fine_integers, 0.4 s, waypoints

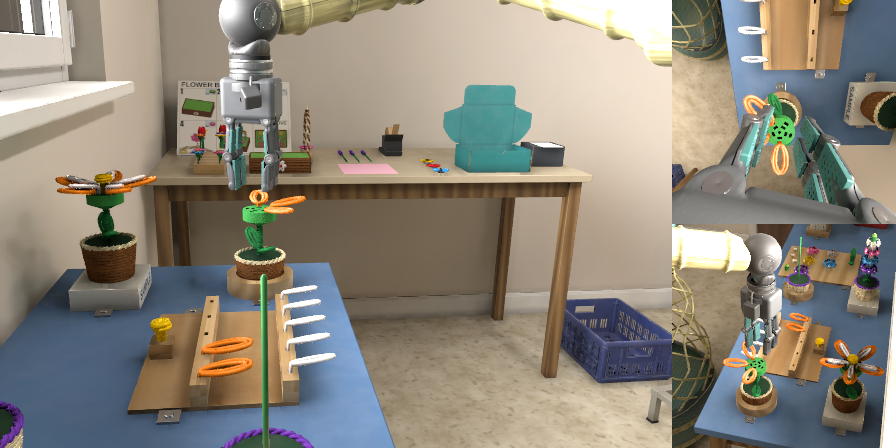R 740 -307 194, 0 -2 -100, 100 -6 0, 38. Camera 516 585 377, 10 -96 -27, -99 -11 2
74013,-30684,19405,22764,21442,-194,3777

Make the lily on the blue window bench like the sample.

72549,-20239,18349,27558,15070,-159,3779
